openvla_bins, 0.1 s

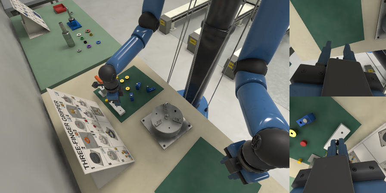R -146 33 818, 4 58 82, -2 82 -57, 9. L 271 229 484, 4 57 82, -26 -78 56, 35. Base. Camera 763, -5 -57 -82

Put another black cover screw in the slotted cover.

139 131 121 127 120 117 16 128 128 128 128 128 128 94 128 128 128
